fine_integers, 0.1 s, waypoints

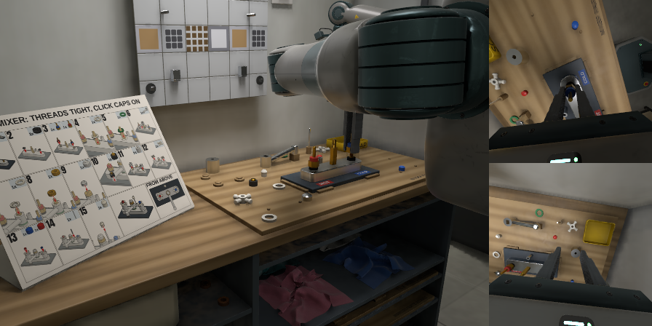R 758 -327 209, 0 0 -100, 5 -100 0, 49. L 594 -235 89, 0 -1 -100, -98 21 0, 25. Base. Camera -225 639 398, 81 -50 -29, -53 -85 0
75781,-32695,20855,-31389,-841,38,4861,59397,-23493,8937,19737,-24363,27,2498,0,0,0

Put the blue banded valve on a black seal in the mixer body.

75784,-32671,20827,-31387,-840,40,4861,59397,-23493,7737,19737,-24363,31,68,-22,-3,-4
